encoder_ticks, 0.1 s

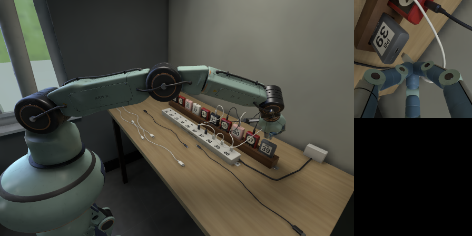R joints 34 65 36 37 48 -56, 740 -372 161, 63 7 -77, 77 6 64, 0, tips 0 -7 147, 6 3 147, -7 3 147. Torso joints 314. Base. Camera 29 -621 556, 53 70 -48, 81 -59 3
2430,2793,2458,2464,2590,1410,0,0,-7,147,6,3,147,-7,3,147,314,0,0,2048

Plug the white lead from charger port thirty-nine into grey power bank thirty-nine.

2430,2809,2439,2462,2588,1417,0,0,0,143,-2,-1,143,1,-1,142,314,0,0,2048
